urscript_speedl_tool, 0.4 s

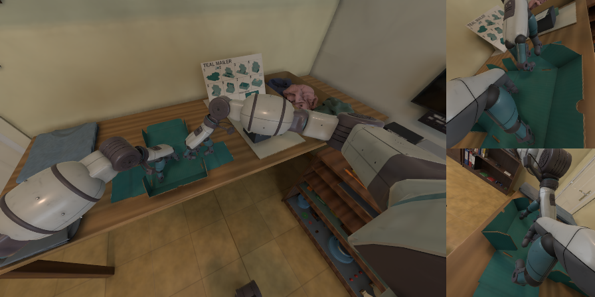R -108 546 426, 0 100 0, -93 0 -37, 20, tips 24 30 133, 25 87 135, 9 54 93. L -244 572 380, 0 100 0, -40 0 -92, 75, tips 21 7 153, 20 -121 155, 9 -55 82. Base. Camera 591, 0 76 66, 100 0 0

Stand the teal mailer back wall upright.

speedl(in_tool([-0.110, -0.012, -0.017, 0.00, 0.00, 0.00]), a=5) # right
rq_move(212) # right
set_thumb([0.000, 0.000, 0.000]) # right
set_index([0.000, 0.000, 0.000]) # right
set_middle([0.000, 0.000, 0.000]) # right
speedl(in_tool([0.000, 0.000, 0.000, 0.00, 0.00, 0.00]), a=5) # left
rq_move(127) # left
set_thumb([0.002, -0.012, 0.003]) # left
set_index([0.000, 0.013, 0.003]) # left
set_middle([0.000, 0.000, -0.009]) # left
set_base([0.000, 0.000, 0.000])
